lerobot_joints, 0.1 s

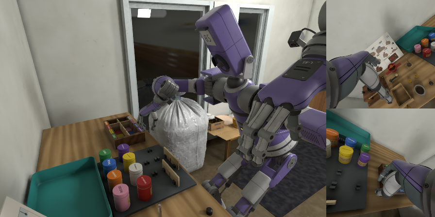R joints 116 51 -73 134 55 -106 92, 474 -165 114, 1 -1 -100, 94 -33 2, 24, tips 15 27 124, 21 66 125, 4 67 125, -13 66 121. L joints 125 72 -30 93 80 -115 13, 436 442 359, 0 0 -100, -100 0 0, 96, tips 15 12 123, 21 -106 124, 4 -106 125, -13 -107 122. Torso joints 308. Base. Camera 700 628 528, -34 -87 -36, -93 37 -3
{"right_j1.pos": 115.6, "right_j2.pos": 51.2, "right_j3.pos": -73.0, "right_j4.pos": 134.1, "right_j5.pos": 54.6, "right_j6.pos": -106.2, "right_j7.pos": 92.3, "right_grip.pos": 25, "right_thumb_x.pos": 14.9, "right_thumb_y.pos": 27.1, "right_thumb_z.pos": 124.0, "right_index_x.pos": 21.2, "right_index_y.pos": 66.2, "right_index_z.pos": 125.4, "right_middle_x.pos": 3.6, "right_middle_y.pos": 66.5, "right_middle_z.pos": 125.0, "right_ring_x.pos": -13.0, "right_ring_y.pos": 66.3, "right_ring_z.pos": 121.2, "left_j1.pos": 125.2, "left_j2.pos": 72.4, "left_j3.pos": -30.0, "left_j4.pos": 92.7, "left_j5.pos": 80.0, "left_j6.pos": -115.4, "left_j7.pos": 12.6, "left_grip.pos": 100, "left_thumb_x.pos": 15.0, "left_thumb_y.pos": 12.0, "left_thumb_z.pos": 123.1, "left_index_x.pos": 21.1, "left_index_y.pos": -105.7, "left_index_z.pos": 124.2, "left_middle_x.pos": 4.0, "left_middle_y.pos": -106.2, "left_middle_z.pos": 125.3, "left_ring_x.pos": -12.5, "left_ring_y.pos": -106.9, "left_ring_z.pos": 121.5, "t1.pos": 308.4, "forward.pos": 0.0, "left.pos": 0.0, "turn_left.pos": 0.0}

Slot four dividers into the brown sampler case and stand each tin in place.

{"right_j1.pos": 115.8, "right_j2.pos": 46.4, "right_j3.pos": -73.3, "right_j4.pos": 136.0, "right_j5.pos": 55.2, "right_j6.pos": -104.5, "right_j7.pos": 90.2, "right_grip.pos": 25, "right_thumb_x.pos": 15.0, "right_thumb_y.pos": 26.9, "right_thumb_z.pos": 124.1, "right_index_x.pos": 21.2, "right_index_y.pos": 65.5, "right_index_z.pos": 125.4, "right_middle_x.pos": 3.6, "right_middle_y.pos": 66.2, "right_middle_z.pos": 124.9, "right_ring_x.pos": -12.9, "right_ring_y.pos": 66.3, "right_ring_z.pos": 121.2, "left_j1.pos": 125.1, "left_j2.pos": 72.5, "left_j3.pos": -30.0, "left_j4.pos": 92.8, "left_j5.pos": 80.0, "left_j6.pos": -115.3, "left_j7.pos": 12.6, "left_grip.pos": 100, "left_thumb_x.pos": 15.0, "left_thumb_y.pos": 12.0, "left_thumb_z.pos": 123.1, "left_index_x.pos": 21.1, "left_index_y.pos": -105.7, "left_index_z.pos": 124.2, "left_middle_x.pos": 4.0, "left_middle_y.pos": -106.2, "left_middle_z.pos": 125.3, "left_ring_x.pos": -12.5, "left_ring_y.pos": -106.9, "left_ring_z.pos": 121.5, "t1.pos": 308.8, "forward.pos": -0.1, "left.pos": 0.0, "turn_left.pos": 0.0}
